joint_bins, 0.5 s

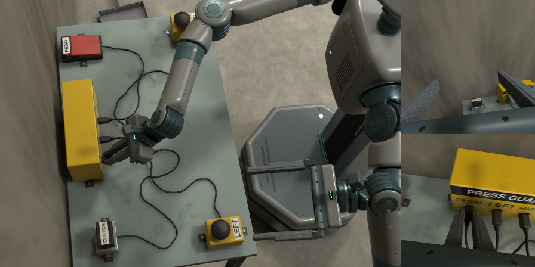R joints 87 -9 -94 58 51 -71 -106, 816 170 62, 65 3 -76, 3 -100 -1, 16. L joints 34 75 29 136 74 -83 -139, 494 461 465, 98 -8 -19, -6 -100 7, 128. Torso joints 642. Base. Camera 718 761 1539, -11 -40 -91, -99 12 7

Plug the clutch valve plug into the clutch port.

131 131 129 137 129 122 131 77 128 128 128 128 128 128 128 255 128 128 128 128
